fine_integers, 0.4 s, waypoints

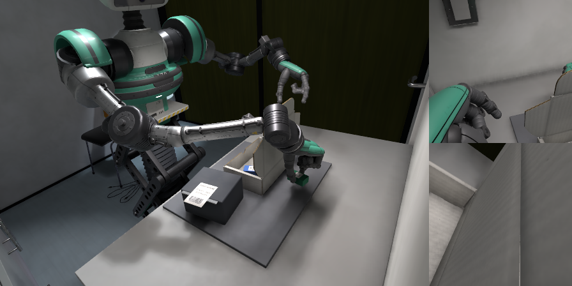R 599 0 920, 1 3 -100, 20 98 3, 13, tips 15 25 124, 15 63 126, 6 44 64, -10 41 57, -21 41 52. L 484 212 1043, 12 -53 -84, -99 -8 -9, 42, tips 15 -8 124, 15 -85 126, 6 -43 74, -10 -40 66, -21 -39 60. Base. Camera 794 -521 1321, -60 65 -47, 77 63 -11
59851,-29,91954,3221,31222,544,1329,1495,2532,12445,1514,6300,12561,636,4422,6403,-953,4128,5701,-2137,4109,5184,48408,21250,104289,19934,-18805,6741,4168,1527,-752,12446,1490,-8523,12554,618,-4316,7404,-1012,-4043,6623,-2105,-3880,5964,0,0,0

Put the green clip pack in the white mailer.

59727,-650,92850,3493,31193,549,0,1596,3908,12086,1701,4847,12086,634,4521,6279,-1053,4219,5629,-2097,4163,5085,48410,21256,104317,19935,-18807,6741,4151,1524,-738,12446,1496,-8517,12546,620,-4318,7414,-1018,-4034,6591,-2143,-3893,5906,9,-7,0
